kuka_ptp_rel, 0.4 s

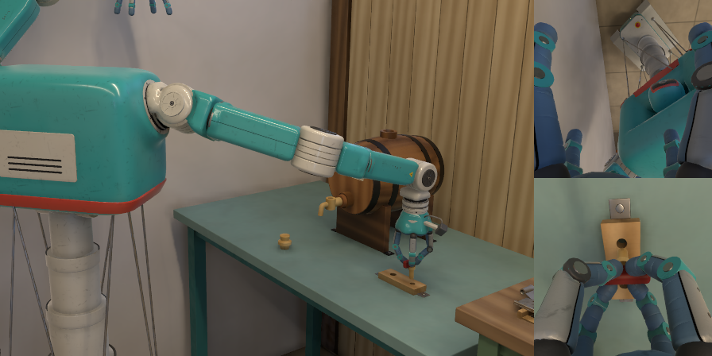R joints -22 76 10 58 87 -72 -132, 174 -795 77, 2 -1 -100, 1 100 -1, 11, tips 0 -10 122, 12 0 121, 0 15 123, -17 0 122. L joints 147 14 -92 36 -36 115 -30, 350 -57 641, 0 0 -100, 0 -100 0, 126, tips 0 73 123, 73 0 123, 0 -73 123, -73 0 123. Torso joints 447. Base. Camera -1355 -784 705, 94 21 -28, 22 -97 1

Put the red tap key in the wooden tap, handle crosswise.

R: PTP_REL {A1 -7.26, A2 3.34, A3 3.76, A4 12.31, A5 1.80, A6 0.88, A7 24.92}
R: GRIP(0.0)
R: SET_thumb({thumb_x 0.0, thumb_y -1.0, thumb_z 1.5})
R: SET_index({index_x 0.3, index_y 0.0, index_z 2.9})
L: PTP_REL {A1 0.13, A2 -0.26, A3 -0.01, A4 -0.76, A5 -0.04, A6 0.44, A7 -0.24}
SET_torso({t1 -1.6})
